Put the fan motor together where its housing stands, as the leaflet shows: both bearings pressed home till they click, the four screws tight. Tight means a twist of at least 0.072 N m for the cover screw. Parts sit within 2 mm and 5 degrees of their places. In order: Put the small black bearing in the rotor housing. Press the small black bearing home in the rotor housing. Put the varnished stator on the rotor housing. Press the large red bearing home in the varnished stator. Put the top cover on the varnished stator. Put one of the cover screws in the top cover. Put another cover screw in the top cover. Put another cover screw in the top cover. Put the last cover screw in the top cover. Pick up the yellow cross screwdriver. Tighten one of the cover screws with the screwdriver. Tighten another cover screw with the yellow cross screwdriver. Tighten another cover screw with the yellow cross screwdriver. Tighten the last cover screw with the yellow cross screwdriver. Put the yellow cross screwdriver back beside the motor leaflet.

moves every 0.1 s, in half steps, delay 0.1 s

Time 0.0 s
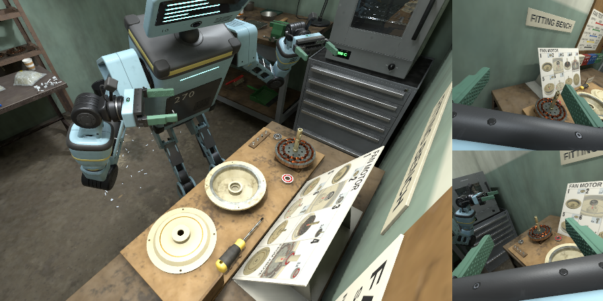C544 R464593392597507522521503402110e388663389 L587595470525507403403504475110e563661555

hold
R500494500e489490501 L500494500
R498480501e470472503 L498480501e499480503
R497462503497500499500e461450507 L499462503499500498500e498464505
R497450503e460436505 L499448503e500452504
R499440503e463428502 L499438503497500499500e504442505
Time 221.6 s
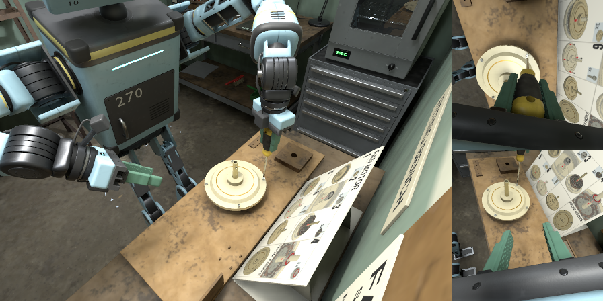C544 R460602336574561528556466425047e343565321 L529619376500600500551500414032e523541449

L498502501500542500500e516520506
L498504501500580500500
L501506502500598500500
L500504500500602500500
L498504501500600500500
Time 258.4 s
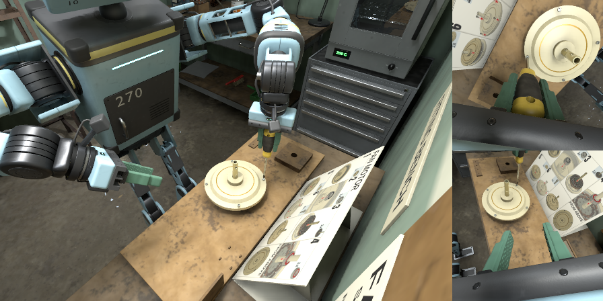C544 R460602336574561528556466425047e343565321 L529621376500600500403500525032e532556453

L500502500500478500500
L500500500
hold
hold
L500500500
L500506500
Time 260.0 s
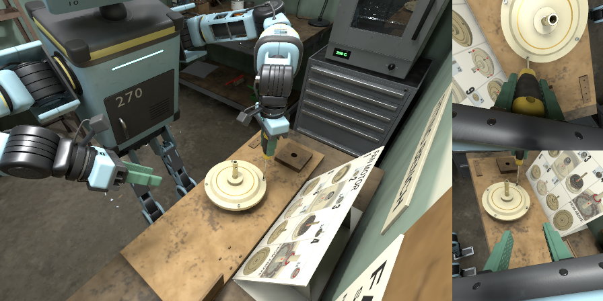C544 R460602336574561528556466425047e343565321 L528623376500600500483500599031e534561453

hold
hold
hold
hold
L502500499500500500500
L502500499500506500500
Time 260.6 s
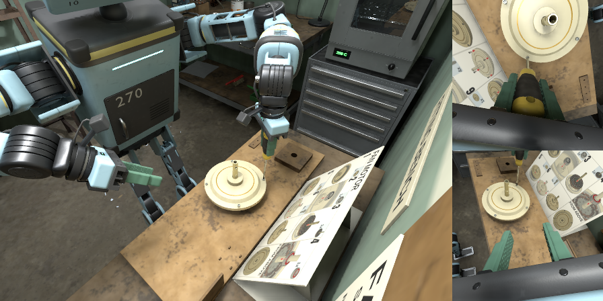C544 R460602336574561528556466425047e343565321 L528623376500600500473500596031e534561453

L500498500500514500500
L500492500
L500486500
L499484498
L497488499500492500500
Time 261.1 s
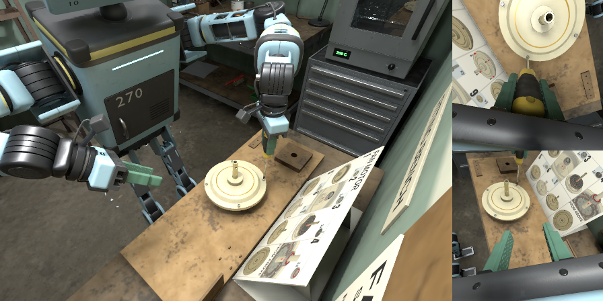C544 R460602336574561528556466425047e343565321 L529621376500600500479500598031e534561453

L496490495500454500500e493484494
L494492492500410500500e489480490
L486490484500390500500e485480483
L480490476499386498500e480480476
L475490470499386498500e477484469
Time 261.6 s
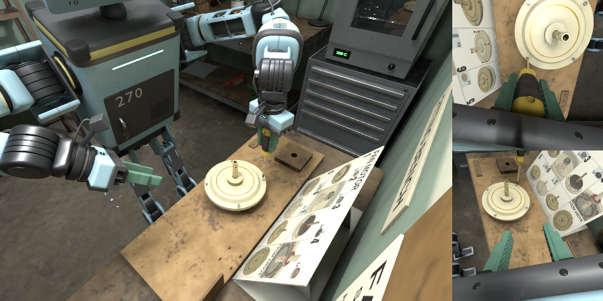C544 R460602336574561528556466425047e343565321 L527618374500600500431500572032e532557451

L470486463497386499500e471480465
R500502500 L464492461498386501500e467482462
L464492455498384501500
L464498455500384500500
L462500456499386498500
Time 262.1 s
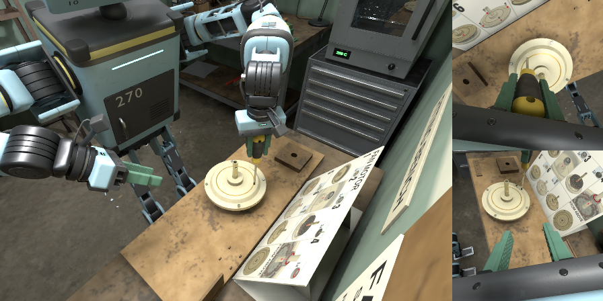C544 R460603336574561528556466425047e343565321 L518616364500600500403500474032e524553441

L464502460499386498500
L466502461498384501500
L473506466498384501500e460492466
L477508473500386500500
L483508482500386500500
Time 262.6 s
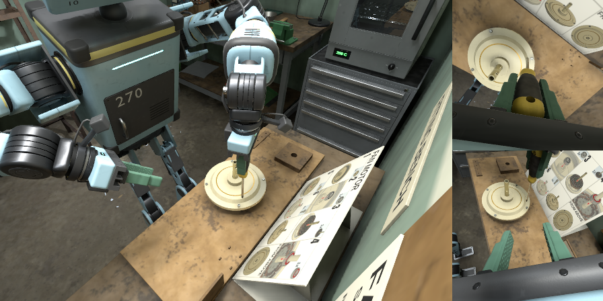C544 R460603336574561528556466425047e343565321 L509617353500600500477500403032e513551430

L490506489499394498500
L497502497500432500500
hold
L500500500500496500500
hold
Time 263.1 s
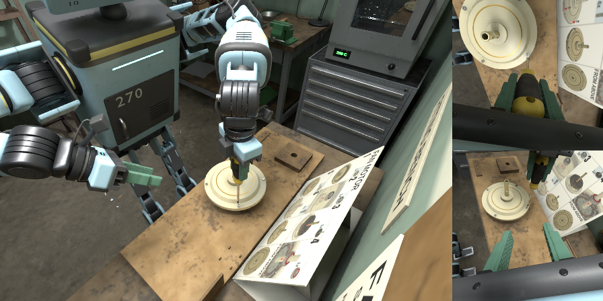C544 R460602336574561528556466425047e343565321 L507618351500600500547500412031e508550427

hold
L501504502500536500500
L501506502500574500500
L503508501500588500500
L503506501500586500500
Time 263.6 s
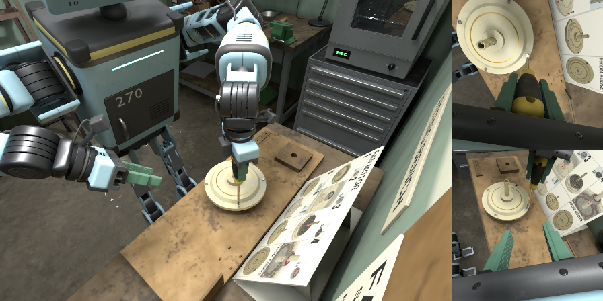C544 R460603336574561528556466425047e343565321 L507619351500600500523500403031e509551427

L501506502500586500500
L501504502500582500500
L500512500500552500500
L500520500500526500500
L500514500500552500500
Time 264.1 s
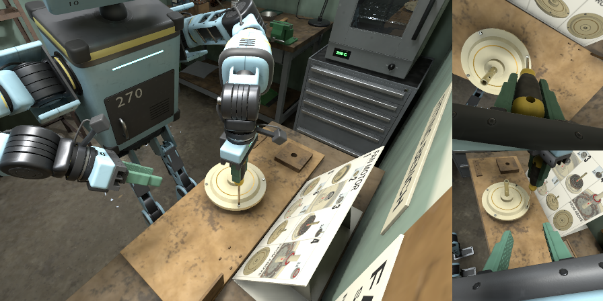C544 R460602336574561528556466425047e343565321 L507621351500600500454500411031e512555427

L499508498500594500500e504512500
L499508498500616500500e506514499
L499508498500620500500e509516500
L502508499501620502500e510518502
L502508499501620502500e508516503
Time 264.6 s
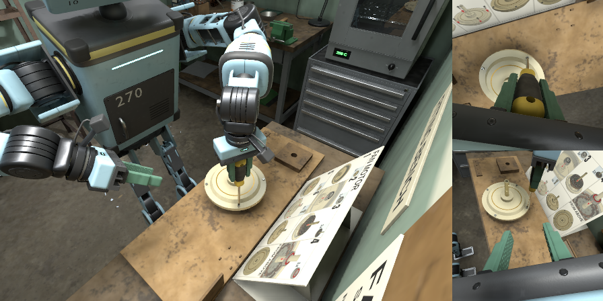C544 R460603336574561528556466425047e343565321 L507622351500600500404500472031e513558427

L502508499500620500500
L500508500500612500500
L502508499498572501500
hold
L501508497500504500500
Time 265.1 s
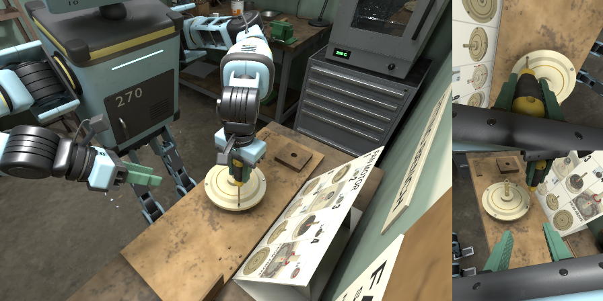C544 R460603336574561528556466425047e343565321 L507622351500600500423500564031e515561428

hold
hold
L502508499498548501500
L504508500498598501500
L504508500500618500500
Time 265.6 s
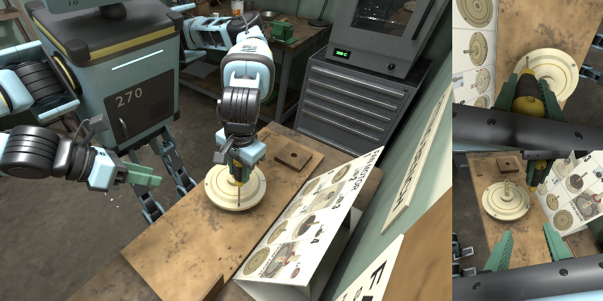C544 R460603336574561528556466425047e343565321 L507622351500600500434500575031e515562427

L504508498499618498500
L502508499499620498500
L501508497499620498500e503506501
L503508497499620498500e503506501
L503506497500612500500e503508501
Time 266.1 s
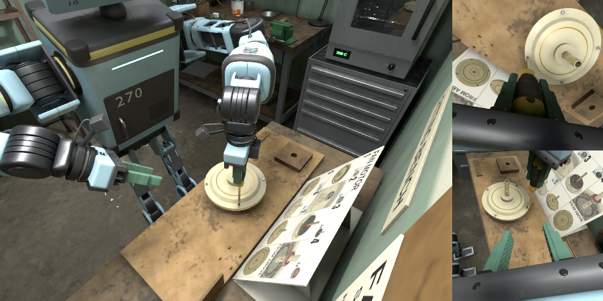C544 R460602336574561528556466425047e343565321 L507622351500600500538500593031e516565428

L503506497498570501500
L501506497497526499500
hold
hold
L502496499497492499500
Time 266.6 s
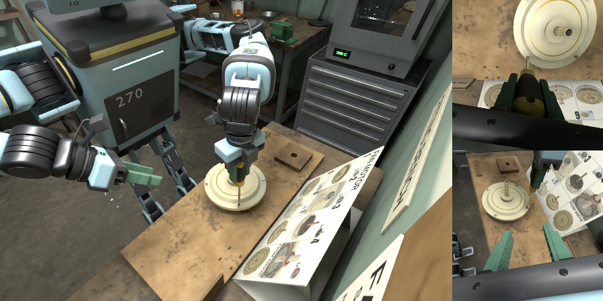C544 R460602336574561528556466425047e343565321 L507622351500600501580500560031e516566428

L502486499497480499500
L502484499498444501500
L500492500498406501500
L500500500500390500500
L500500500500388500500
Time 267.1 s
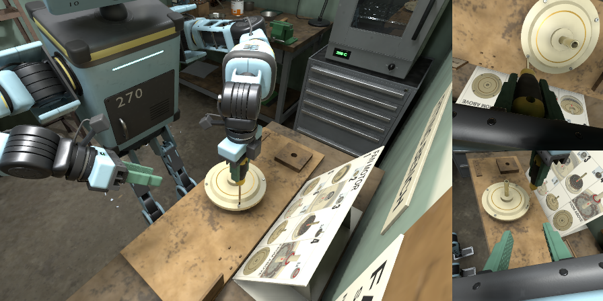C544 R460602336574561528556466425047e343565321 L508620351500600499550501586031e517564428

L500500500500388500500
L501500502498388501500e498488501
L501500502498386501500
L501500502498386501500
L500502500500386500500
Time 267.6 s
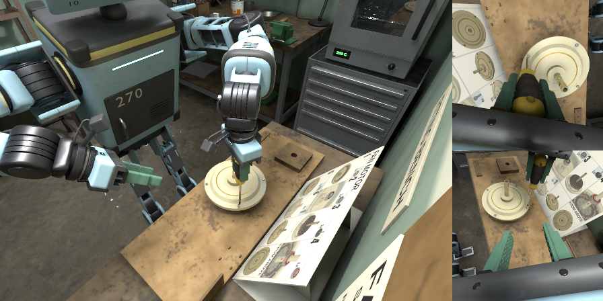C544 R460602336574561528556466425047e343565321 L508620351500600499450501587032e516561428

L500500500500386500500e492484497
L500498500500388500500
L498500501500388500500
L498500501498388501500
L500500500498386501500
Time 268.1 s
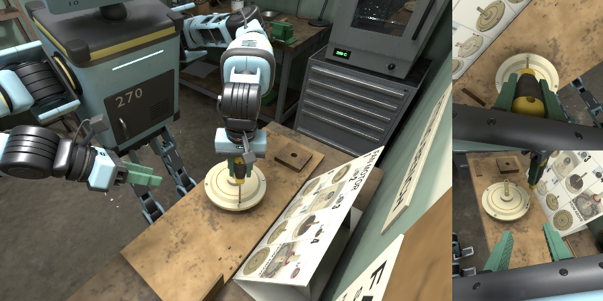C544 R460602336574561528556466425047e343565321 L508620351500600500400500499032e514558428

L500500500500386500500e490484498
L497500499500388500500
L499500498500386500500
L500500500500386500500
L500498500500386500500e486480498
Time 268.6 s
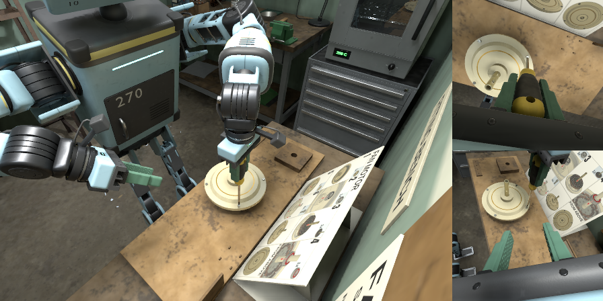C544 R460602336574561528556466425047e343565321 L507620351500600500452500412032e512554428

L500500500500386500500
L500500500500386500500
L499502498500396500500
L500500500500434500500
L500500500500476500500
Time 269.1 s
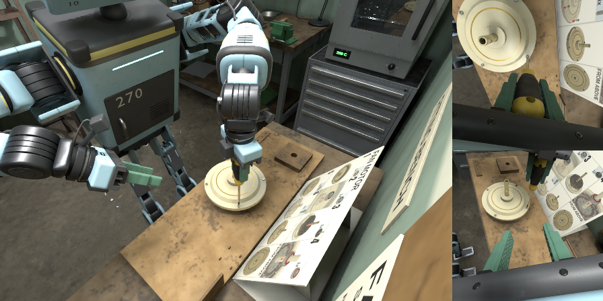C544 R460602336574561528556466425047e343565321 L507620351500600500551500414032e509550427

hold
hold
L500512500
L500520500500508500500
L500516500500548500500
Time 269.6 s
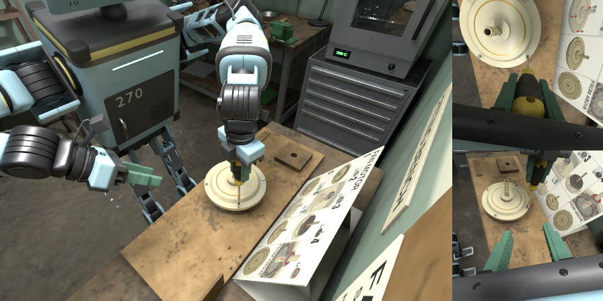C544 R460602336574561528556466425047e343565321 L507621351500600500560500420031e508550427

L500510500500590500500
L500510500500610500500
L500510500500616500500
L501508502501618502500
L503508501501616502500e511514504
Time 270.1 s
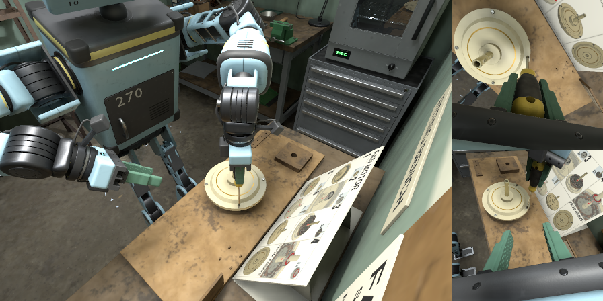C544 R460603336574561528556466425047e343565321 L507622351501600500488500401032e511554427

L501508502500616500500
L500508500500616500500
L502508499500618500500
L502508499500616500500
L502508499500616500500
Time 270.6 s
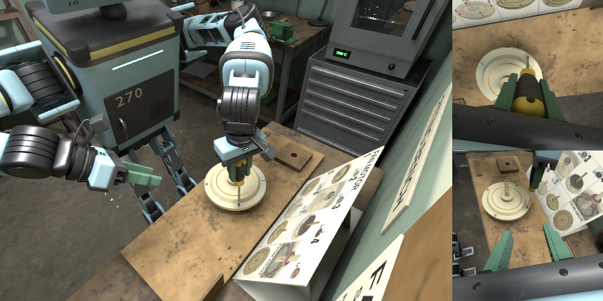C544 R460603336574561528556466425047e343565321 L507622351500600500407500463031e514558428

L502508499500616500500
L502508499500618500500
L500508500500616500500e504510500
L500508500500616500500
L500508500500616500500
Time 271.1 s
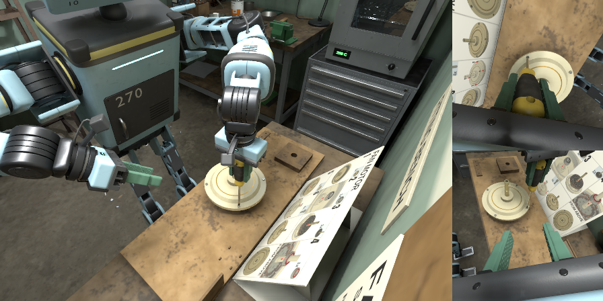C544 R460602336574561528556466425047e343565321 L507622351500600500423500563031e515561428

L502508499500616500500
L501508497500616500500
L499508498500616500500
L500508500500616500500
L500506500500618500500
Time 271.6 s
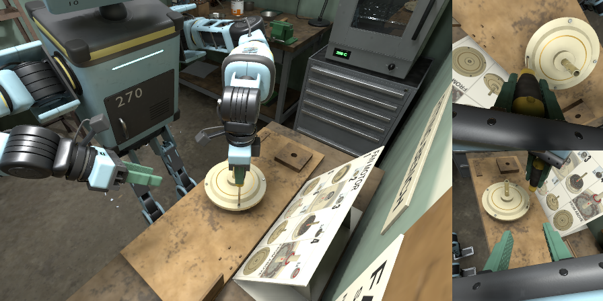C544 R460602336574561528556466425047e343565321 L507622351500600500518500598031e516564428

L500504500500608500500e503504501
L500496500500562500500
L500486500500508500500
L502484499500450500500
L502492499498408501500
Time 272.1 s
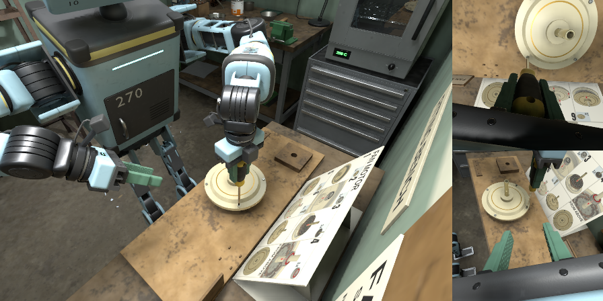C544 R460603336574561528556466425047e343565321 L507621352500600500575500566031e517565428

L500500500498390501500
L500500500498388501500
L500500500500388500500
L500500500500386500500e495486498
L500500500498388501500
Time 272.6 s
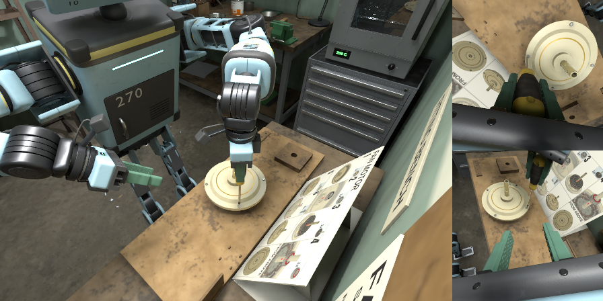C544 R460602336574561528556466425047e343565321 L508620351500600500489500599032e516563428

L500500500498388501500
L501498502500386500500
L500500500500386500500e491484500
L500502500498388501500
L500500500498386501500
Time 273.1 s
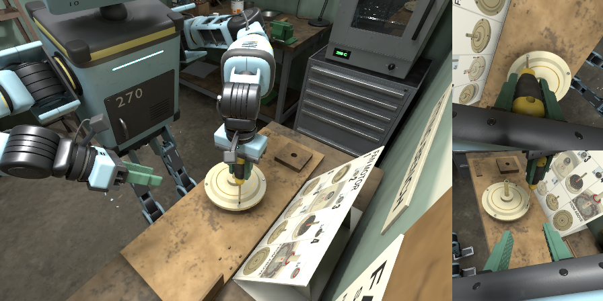C544 R460602336574561528556466425047e343565321 L508620351500600500408500540032e515559428

L500500500500386500500
L498500501500386500500
L498500501500386500500
L500500500500386500500e488482499
L499498498498386501500
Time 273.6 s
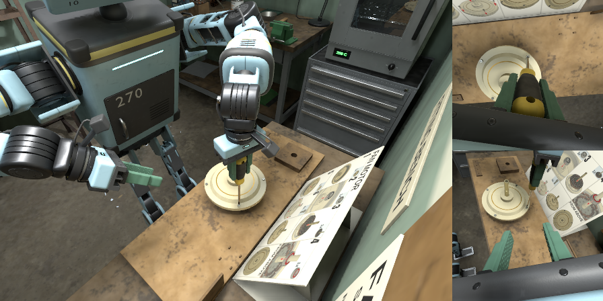C544 R460603336574561528556466425047e343565321 L507620352500600500420500439032e513556428

L500500500498388501500
L500500500500388500500
L500500500500386500500
L499500498500386500500
L500502500500394500500
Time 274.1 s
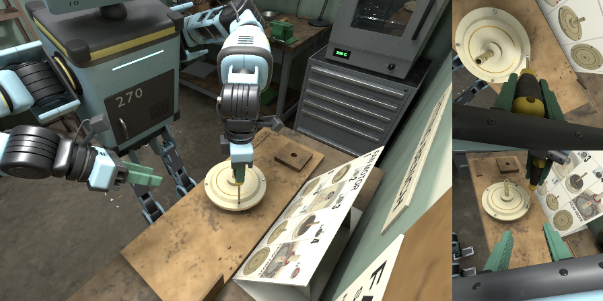C544 R460602336574561528556466425047e343565321 L507620351500600499514499401032e510552427

L500500500500434500500e489490496
L500498500500476500500
hold
L500502500
L500502500
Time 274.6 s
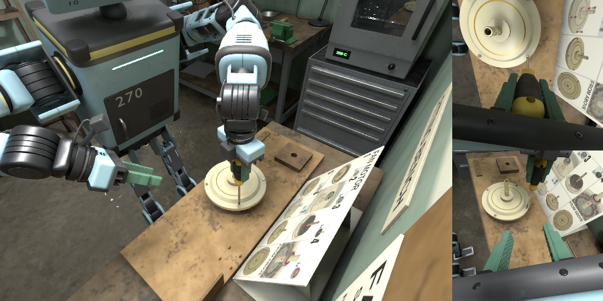C544 R460602336574561528556466425047e343565321 L507620351500600500560500420031e508550427

L498512501
L499520503500508500500
L501516502500548500500
L501510502500590500500
L502510499501610502500
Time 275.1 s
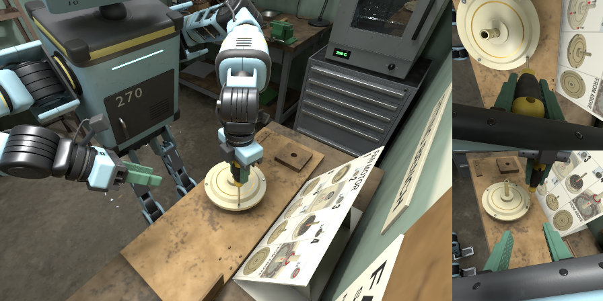C544 R460602336574561528556466425047e343565321 L507622351500600499548499412032e509551427

L502510499503616501500
L502510499500616500500e510514502
L500510500500616500500
L500510500500618500500
L502510499500618500500
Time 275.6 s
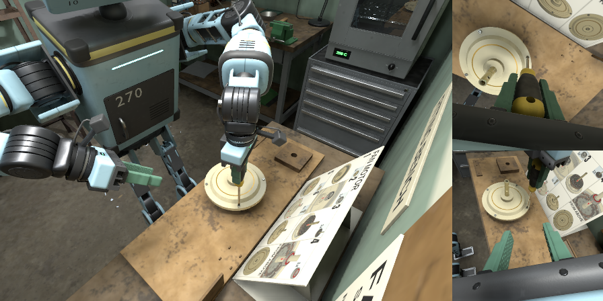C544 R460602336574561528556466425047e343565321 L507622351500600500449500414031e512555427

L502510499500616500500
L502510499500616500500
L501510497500618500500
L499510498500616500500
L499508498500616500500
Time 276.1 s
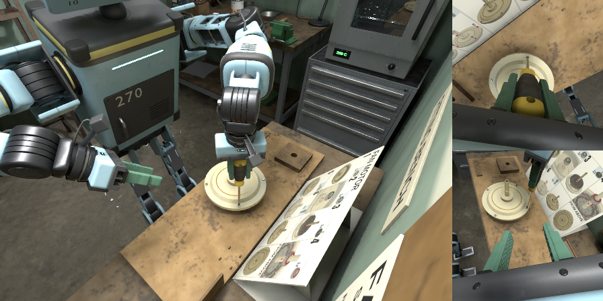C544 R460603336574561528556466425047e343565321 L507622351500600500400500504031e514560428

L500508500498618501500e510512502
L500508500498618501500e510512502
L499508498500616500500e505512502
L499508498500616500500e504512500
L499508498501618502500e504514500
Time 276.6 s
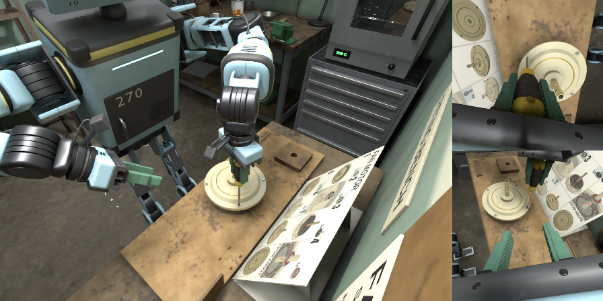C544 R460602336574561528556466425047e343565321 L507622352501600500456500590031e516562428

L499508498501618502500e505514502
L500508500501616502500
L498508501501616502500
L498506501500608500500
L498496501501562502500
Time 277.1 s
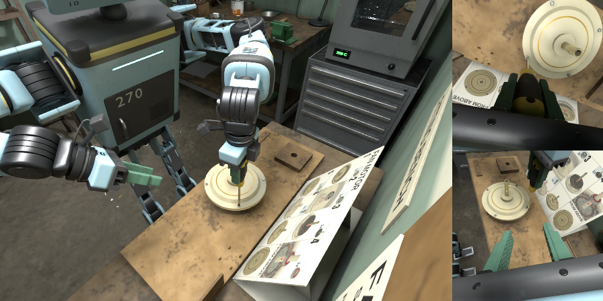C544 R460602336574561528556466425047e343565321 L507622351501600500558500582031e517565428

L500486500501508502500
L500486500501450502500
L500492500498408501500
L500500500498390501500
L501500497500388500500e493486499
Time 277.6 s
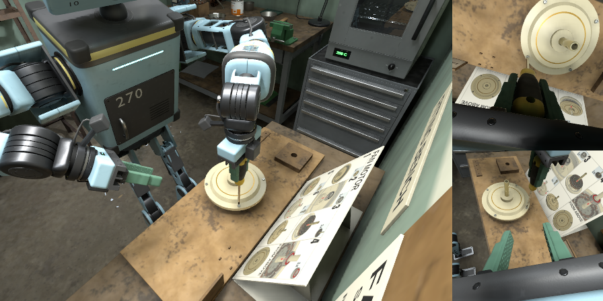C544 R460602336574561528556466425047e343565321 L507621352500600500550500587031e517564428

L501500497501388502500
L500500500500386500500
L501502502500386500500
L500500500498388501500
L502500499498388501500
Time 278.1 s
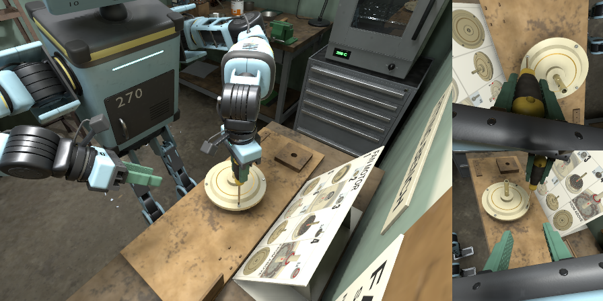C544 R460602336574561528556466425047e343565321 L507621351500600500449500586031e516561428

L500500500500388500500e491482500
L500500500500388500500
L500498500500386500500
L500502500500386500500
L500500500500388500500
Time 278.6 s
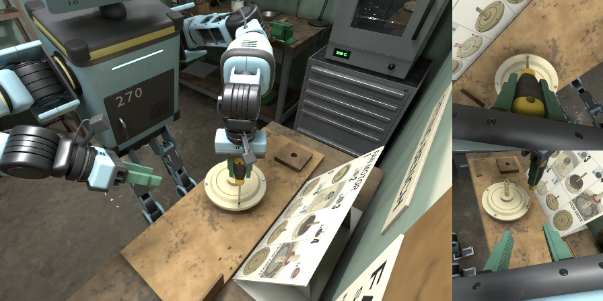C544 R460603336574561528556466425047e343565321 L507621351500600499400500498031e514558428

L500500500500388500500
L501500502500386500500
L500498500500386500500e488480499
L499500503500388500500
L498500501500388500500
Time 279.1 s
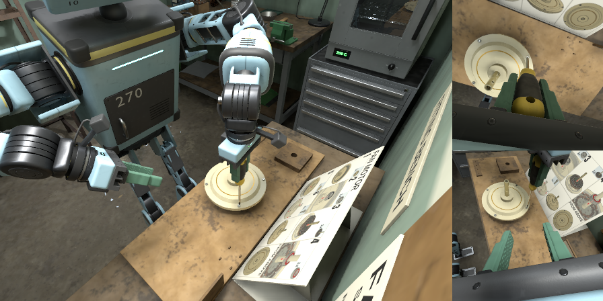C544 R460602336574561528556466425047e343565321 L507621351500600500453500412031e512554428

L500498500500386500500
L500500500500386500500
L500502500500394500500
L500500500500434500500
L500500500
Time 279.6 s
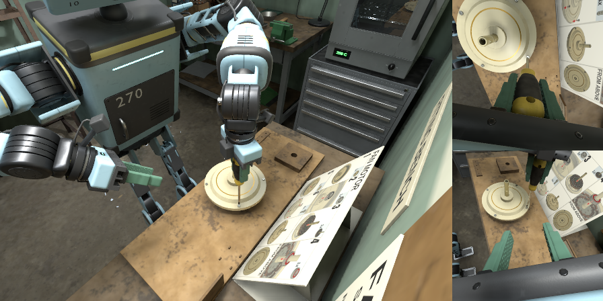C544 R460602336574561528556466425047e343565321 L507621351500600500551500414031e509550427

L500500500500496500500
hold
hold
L500512500
L498520501500508500500
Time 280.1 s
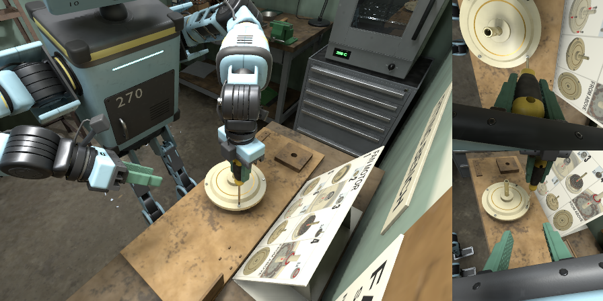C544 R460602336574561528556466425047e343565321 L507621351500600500560500420031e509550427

L498516501500548500500
L500510500500590500500e510514502
L502510499501612502500e510516502
L502510499501616502500
L500510500500616500500
